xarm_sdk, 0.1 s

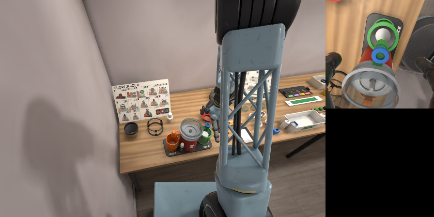R 543 -84 239, 5 4 -100, -93 -36 -6, 129, tips 0 -78 177, 30 125 157, 0 74 178, -30 125 157. Base. Camera 18 203 985, 65 0 -76, -1 -100 0
arm.set_servo_cartesian([542.6, -83.8, 238.9, -176.7, 0.9, -68.8])
arm.set_gripper_position(719)
arm.move_thumb(0.0, -78.4, 176.5)
arm.move_index(30.3, 125.1, 156.5)
arm.move_middle(0.0, 73.8, 178.3)
arm.move_ring(-30.3, 124.6, 157.1)
base.move(0.0, 0.0, 0.0)

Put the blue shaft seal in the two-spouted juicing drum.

arm.set_servo_cartesian([542.6, -83.3, 237.4, -177.3, 0.7, -68.8])
arm.set_gripper_position(633)
arm.move_thumb(0.0, -72.0, 176.0)
arm.move_index(30.3, 125.1, 157.1)
arm.move_middle(0.0, 62.8, 178.3)
arm.move_ring(-30.3, 124.0, 157.4)
base.move(0.2, 0.0, 0.0)
